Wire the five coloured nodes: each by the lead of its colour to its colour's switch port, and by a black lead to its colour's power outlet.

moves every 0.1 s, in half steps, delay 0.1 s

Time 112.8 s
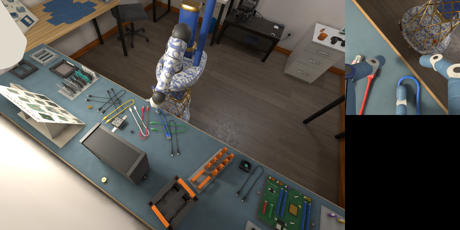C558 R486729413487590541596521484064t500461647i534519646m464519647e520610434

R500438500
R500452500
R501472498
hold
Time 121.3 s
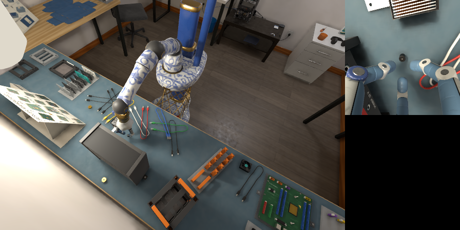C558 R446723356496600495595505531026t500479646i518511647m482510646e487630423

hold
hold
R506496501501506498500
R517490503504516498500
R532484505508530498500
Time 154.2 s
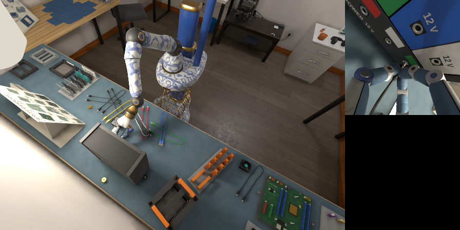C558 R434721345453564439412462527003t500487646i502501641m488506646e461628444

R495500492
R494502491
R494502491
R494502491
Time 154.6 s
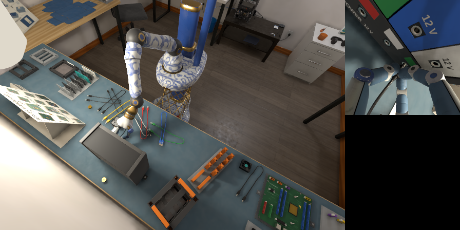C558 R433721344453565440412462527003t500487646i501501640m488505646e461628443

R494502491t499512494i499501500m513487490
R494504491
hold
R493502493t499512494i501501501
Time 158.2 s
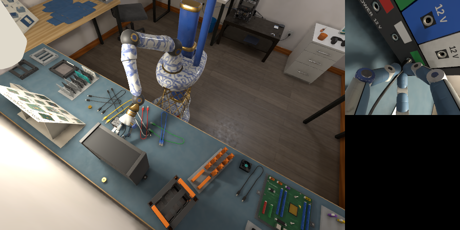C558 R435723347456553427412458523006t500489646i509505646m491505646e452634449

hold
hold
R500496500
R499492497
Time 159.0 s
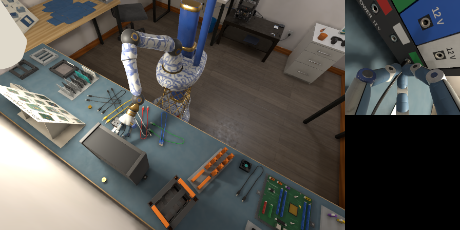C558 R435723347456553427412458523004t500489646i507504645m490505646e453633449

R489500487
R488502485
R488502485
R489502484
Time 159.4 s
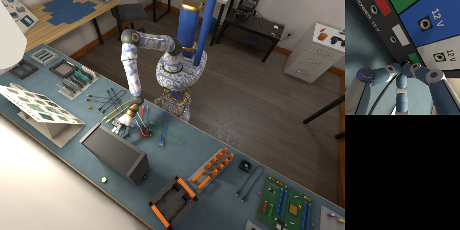C558 R435723346456553427412458522004t500488647i506503645m490504646e453633449

R489502487
hold
hold
R494500494e494506501
R499498502e494502506
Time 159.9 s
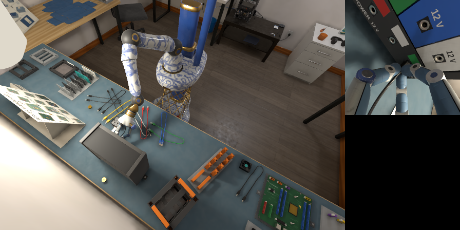C558 R435723345456553427412458522004t500488647i506503645m490504646e453634448

R500498507
R504500509
R505500508
Rt500506497i494497497m508495496
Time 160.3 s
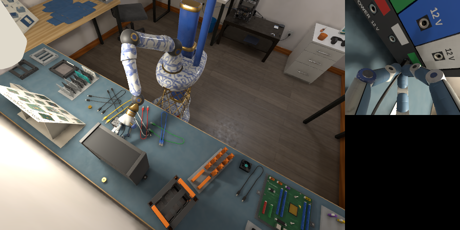C558 R435722346456553427412458523003t500489646i506503645m492506646e452633450

Rt500507496i493496496m508494495
Rt500508496i492496496m509494494
Rt500509496i491495495m510493494
Rt500509495i490494494m511492492
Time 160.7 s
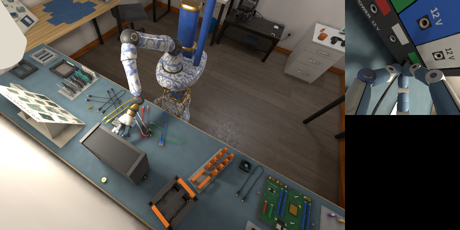C558 R435722346456552427412458523002t500490646i505503645m492506646e452633450

Rt500505497i495497497m507495496
R506496509502498501500t500503498i497498498m504496497
R514486520503496502500t500494500i507504500m495501499
R530474532504492500500t500483501i517510502m485507500
R545462537506488499500t500480501i520512502m482510501
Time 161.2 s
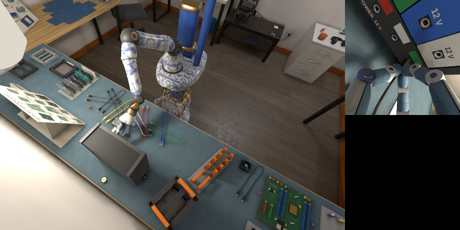C558 R437721349457553427412457521007t500487646i508504645m490506645e454629452

R561458535509480489500
R576458525515472472500
R582466515521470459500
R584476505526472453500
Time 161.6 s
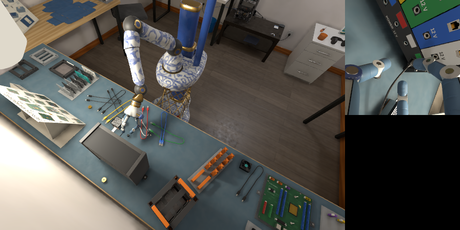C558 R451713356476563426406467503044t500470647i526515647m474515647e460616460

R580488495532476456500
R576492490535482465500e627456430
R572494490538486469500e611480430
R564508495538494465500e565506439
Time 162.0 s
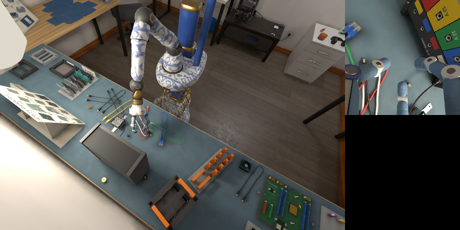C558 R468711356507581442401497485045t500469647i526515647m474515647e482607449

R556520497532500463500e524524449
R549536497521502473500
R540542499514504485500
R525538501507504493500
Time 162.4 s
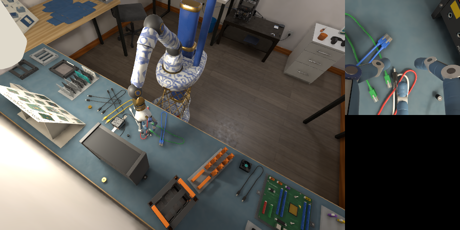C558 R480717355525588459403521486045t500469647i526515647m474515647e486612440

R511528502504504498500
R502514501
hold
hold
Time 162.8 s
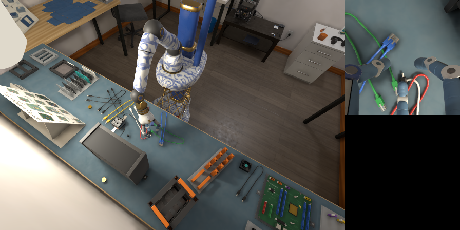C558 R482722356526588461403524489045t500469647i526515647m474515647e485613438

R498518499
R497538498
R496540500
R494530501
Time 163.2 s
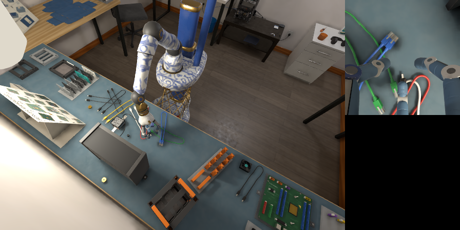C558 R482727355526588461403524489045t500469647i526515647m474515647e483617436

R497516501
R500506500
hold
hold
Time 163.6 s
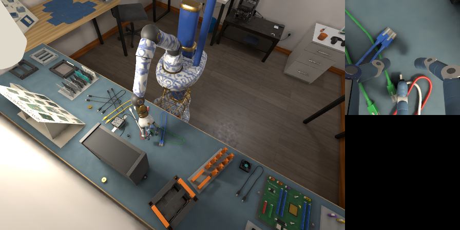C558 R481730355526588460403523489044t500469647i526515647m475515646e482618435

hold
R505502491
R510504483m498501501
R515506476
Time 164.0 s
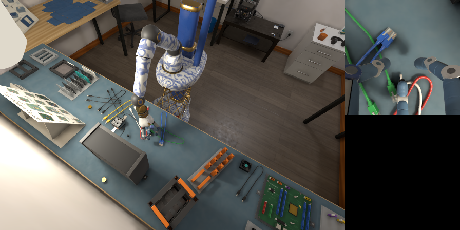C558 R482730354526588460403523489044t500469647i526515647m475515646e483619434

R515504472
R516502470
R514500469
R513498471
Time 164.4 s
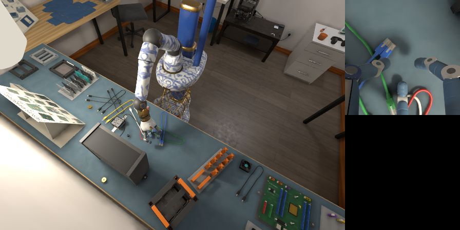C558 R485731348526588461403524489045t500469647i526515647m473515647e486621430

R512500472m501500500
R511500478
R509494485
R505468491
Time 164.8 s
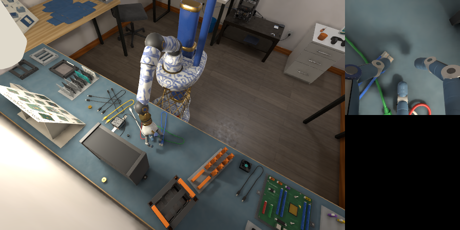C558 R488730343526588461403523489045t500469647i526515647m474516647e488623428

R502442497
R500436500
R500448500
R500472500
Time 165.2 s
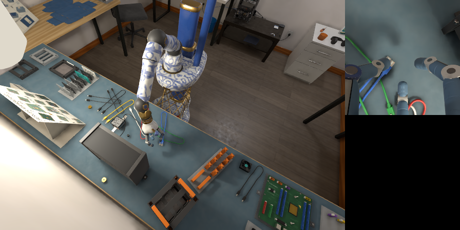C558 R488720342526588460403523489045t500469647i526515647m474516647e491618431

hold
hold
hold
R495504509
R490508517
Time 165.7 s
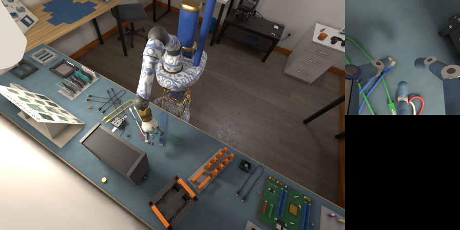C558 R488718343526588460403523489045t500469647i526515647m474516647e491617432

R486514527
R484522534
R483528536
R483534532
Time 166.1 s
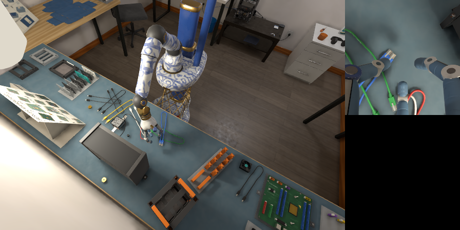C558 R485722349526588460403523489045t500469647i526515647m474516647e487616434

R488536523
R491534515
R496526510
R498520503
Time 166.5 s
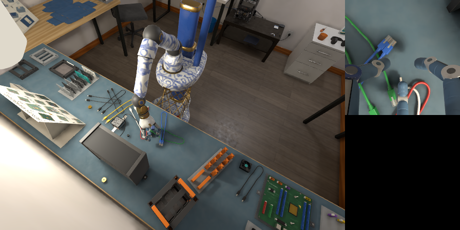C558 R483729353526588460403523489045t500469647i526515647m474516647e483618434

R500510500
Rm498500500
hold
Rm496501501
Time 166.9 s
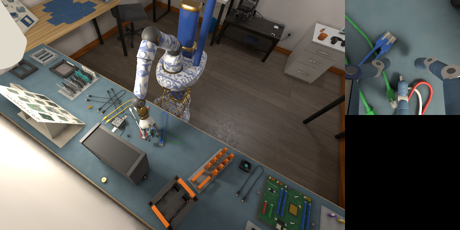C558 R483730353526588460403523489043t500469647i526515647m477514646e483619434

Rm495501501
R504502498m495502501
R509502494m494502501
R513504487
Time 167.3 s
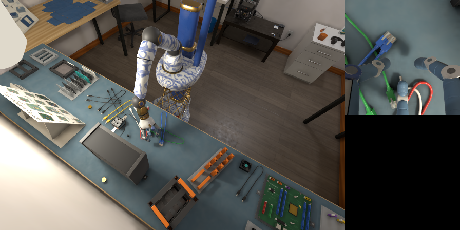C558 R483731353526588460403523489043t500469647i526515647m476514646e484619433

R516504482m494502502
R517504480
R518502478
R517502480
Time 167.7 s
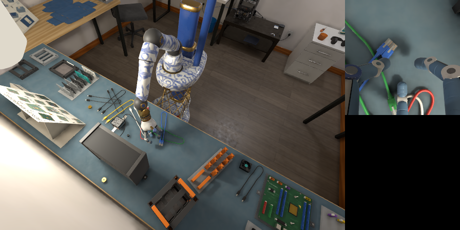C558 R486731349526588461403523489046t500469647i526515647m472516647e486621431

R517500480m499501500
R513498482m502500500
R510498487m503499499
R508486491m503499499
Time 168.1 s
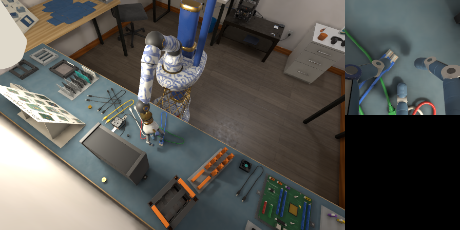C558 R489731345526588461403523489047t500469647i526515647m471516647e488622428

R503460495
R501442498
R500444500
R500460500
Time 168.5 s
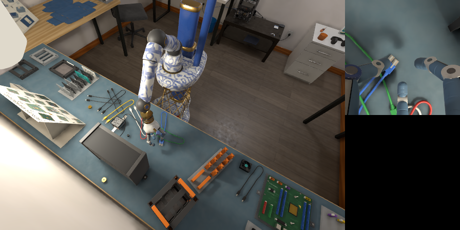C558 R490722344526588460403523489046t500469647i526515647m473516647e491617431

hold
hold
hold
hold
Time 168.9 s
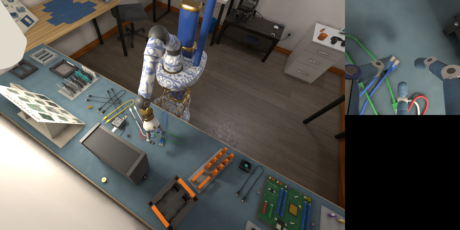C558 R490719344526588460403523489046t500469647i526515647m473516647e492616432

R492490509500504500500t500505500i496497500m504498500
R484480518499510502500m509495500
R472472530497520505500t500505500i496498500m504498500
R463468541496530507500t500505500i495498500m505497500
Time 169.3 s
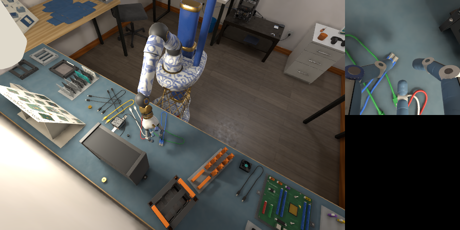C558 R486716348521588458402522496035t500474647i523513647m479512647e493612436

R450462554496540510500t500505500i495498500m503498500
R440460567497548512500t500502499i497498499m504498499
R436462571498554515500t500508497i490494495m511494495
R433464571500558516500t500503499i497498499m503498499
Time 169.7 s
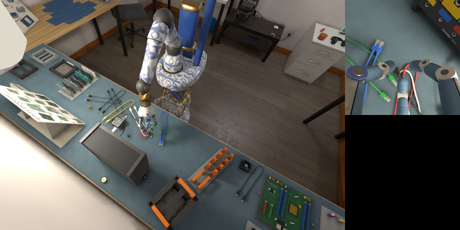C558 R474708361499587451405515528022t500480645i517510645m484509645e500601448

R431468570501558517500t500506498i492495497m507496497
R432472569503558518500t500497502i504502503m495503503
R430476568505560519500
R430480568506560518500t500496502
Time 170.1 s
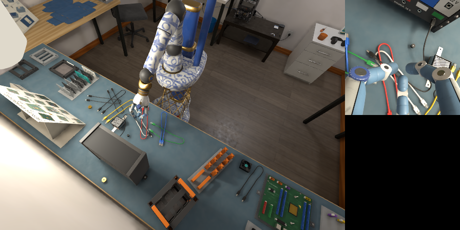C558 R459702376470586459424505565021t500481646i515509646m484509646e516597452

R430484568508558517500
R429488567510558518500m499500500
R430492565511560516500
R431498563512560515500
